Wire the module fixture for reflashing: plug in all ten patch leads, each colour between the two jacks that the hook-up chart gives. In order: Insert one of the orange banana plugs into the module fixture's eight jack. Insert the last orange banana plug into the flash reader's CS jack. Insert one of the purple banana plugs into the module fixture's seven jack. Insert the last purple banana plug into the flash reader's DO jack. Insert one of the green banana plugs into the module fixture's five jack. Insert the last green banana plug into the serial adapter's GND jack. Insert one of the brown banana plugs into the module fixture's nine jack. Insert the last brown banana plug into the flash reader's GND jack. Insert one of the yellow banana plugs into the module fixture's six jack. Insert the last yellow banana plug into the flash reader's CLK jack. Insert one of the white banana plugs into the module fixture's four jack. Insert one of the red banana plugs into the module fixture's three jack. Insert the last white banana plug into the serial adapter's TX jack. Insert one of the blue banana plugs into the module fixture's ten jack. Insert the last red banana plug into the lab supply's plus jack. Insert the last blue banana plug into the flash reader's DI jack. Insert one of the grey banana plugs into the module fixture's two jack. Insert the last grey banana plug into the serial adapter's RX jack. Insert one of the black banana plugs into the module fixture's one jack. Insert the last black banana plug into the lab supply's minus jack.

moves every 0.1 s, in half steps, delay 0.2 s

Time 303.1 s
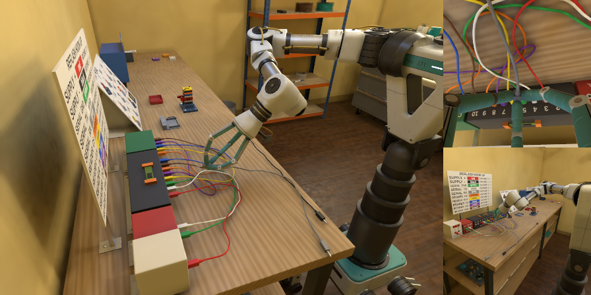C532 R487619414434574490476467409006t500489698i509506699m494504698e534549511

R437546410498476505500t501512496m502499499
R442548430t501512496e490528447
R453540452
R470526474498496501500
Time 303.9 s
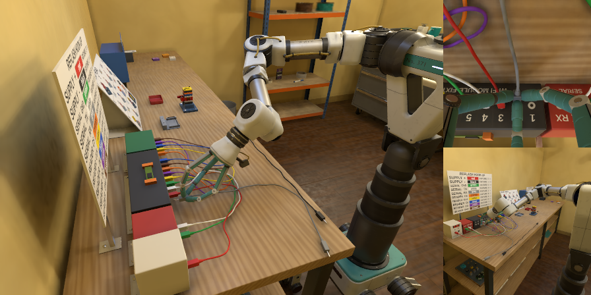C532 R472630394435572475497465406006t500489698i510506699m494503698e531554499

Rt501510497
hold
R502498499
R496498497502502499500
R490498494501502497500
R488498493
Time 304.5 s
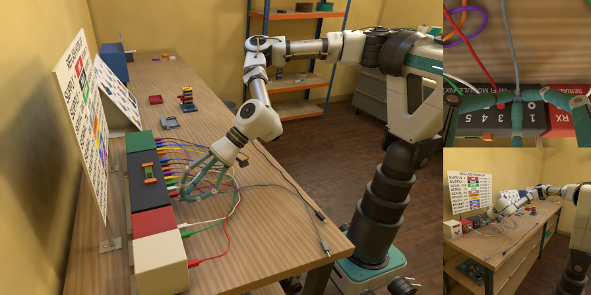C532 R472630394435572475497465406007t500489699i510506699m493504699e531555499

R490498494501500497500
R491496495
R493496494
hold
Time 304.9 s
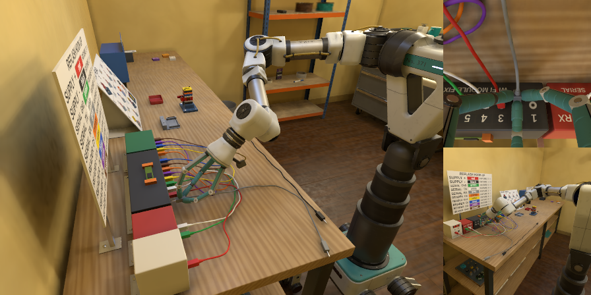C532 R470630393436573476496466406007t500489699i510506699m493504699e531554498

R498498496
hold
hold
hold
hold
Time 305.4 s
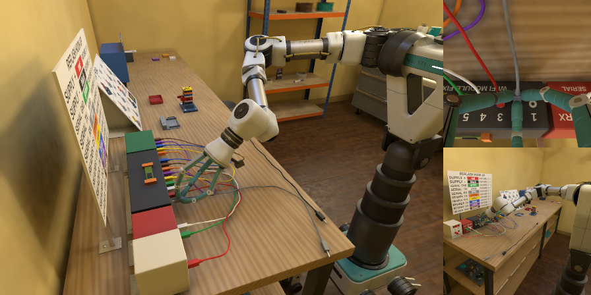C532 R469630392436573476496466406007t500489699i510506699m493504699e531554497

R500498500
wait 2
R500500500499500507500t501513495i486485492m505497498
R502500499495500513500t501514495i485484492m506496498
R499502498496500515500t501515494i483483491m507496497
